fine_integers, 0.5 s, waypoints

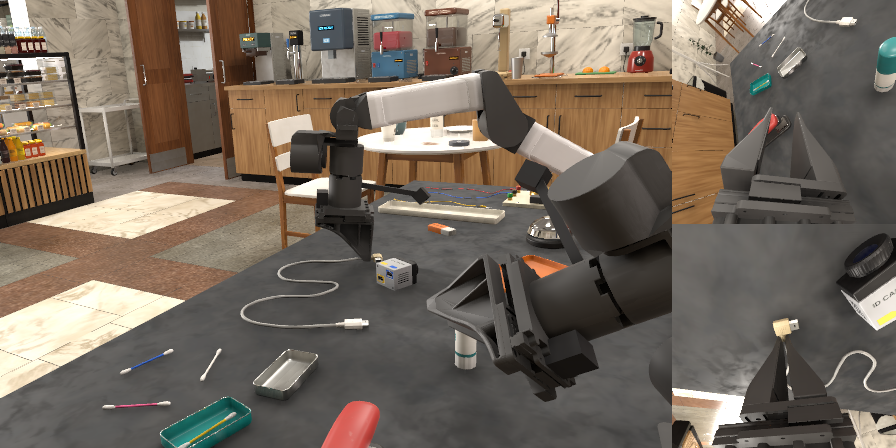R 513 -151 20, 8 4 -100, -37 93 1, 5. L 285 278 133, 85 -7 -52, -47 -57 -68, 30. Camera 190 770 365, 37 -89 -28, -93 -37 -5
51264,-15097,1981,-5830,29975,339,531,28524,27792,13263,-21398,11748,-12432,2984

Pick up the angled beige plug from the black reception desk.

50287,-14261,5716,1165,30907,2349,0,31855,17253,18424,-16145,14819,-10684,2987
